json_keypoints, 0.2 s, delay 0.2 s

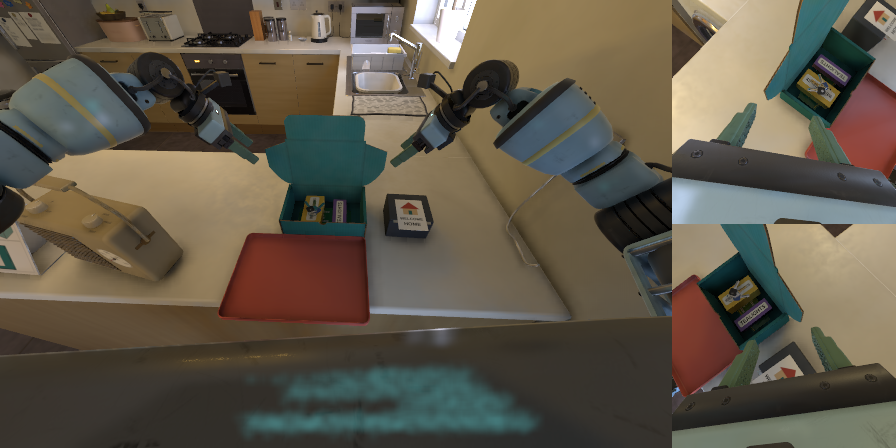R 583 -195 223, 33 48 -82, 85 -53 3, 70. L 625 186 220, 24 -52 -82, -94 -34 -6, 71. Base. Head -3 49. Camera 96 -5 525, 66 -4 -75, -6 -100 0
{"right": {"points": [544.1, -252.7, 320.6, 544.9, -171.7, 221.3, 621.5, -219.1, 224.2]}, "left": {"points": [596.0, 247.7, 318.9, 582.0, 170.2, 217.7, 667.0, 201.1, 222.8]}, "base": [0.0, 0.0, 0.000], "head": [-0.057, 0.854]}

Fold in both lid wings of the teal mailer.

{"right": {"points": [562.7, -233.8, 287.4, 560.9, -152.5, 188.3, 637.5, -199.9, 189.0]}, "left": {"points": [612.4, 226.9, 290.6, 594.9, 149.5, 189.8, 680.0, 180.5, 192.0]}, "base": [0.1, 0.0, 0.000]}
